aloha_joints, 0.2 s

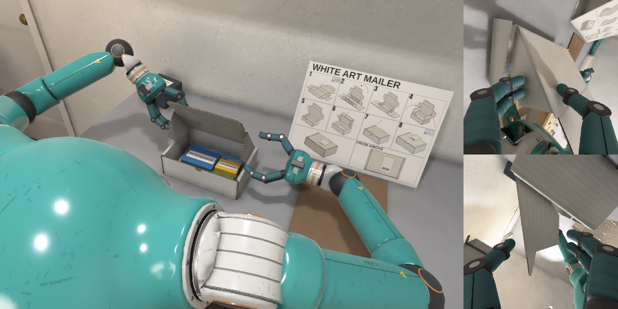R joints 40 62 -33 95 -23 54 -44, 470 -135 943, 9 100 -3, -80 5 -60, 82, tips 0 -50 145, 12 49 146, -12 50 147. L joints 59 55 -25 100 -75 79 -32, 489 115 964, -3 -74 -67, 25 -65 71, 50, tips 0 34 146, 12 -33 146, -12 -33 146. Torso joints 445. Base. Camera -157 -288 1503, 70 25 -67, 38 -92 5
[1.032, 0.969, -0.429, 1.740, -1.309, 1.370, -0.551, 0.40, 0.000, 0.034, 0.146, 0.012, -0.033, 0.146, -0.012, -0.033, 0.146, 0.700, 1.086, -0.582, 1.658, -0.406, 0.943, -0.766, 0.65, 0.000, -0.050, 0.145, 0.012, 0.049, 0.146, -0.012, 0.050, 0.147, 0.445, 0.000, 0.000, 0.000]

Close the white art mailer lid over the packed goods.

[1.031, 0.968, -0.430, 1.741, -1.310, 1.369, -0.552, 0.38, 0.000, 0.033, 0.145, 0.012, -0.033, 0.146, -0.012, -0.032, 0.146, 0.721, 1.069, -0.598, 1.665, -0.422, 0.929, -0.752, 0.65, 0.000, -0.051, 0.145, 0.012, 0.049, 0.146, -0.012, 0.049, 0.147, 0.445, 0.000, 0.000, 0.000]
